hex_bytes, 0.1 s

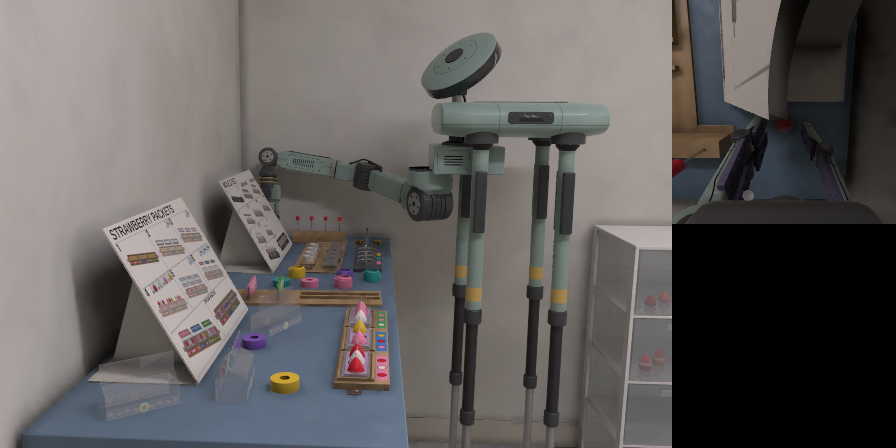R -243 387 2261, -1 98 -21, -100 0 7, 44. Base. Camera 447, 0 16 99, 100 -1 0

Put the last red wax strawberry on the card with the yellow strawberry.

7E77FD870800800800A2A800800800
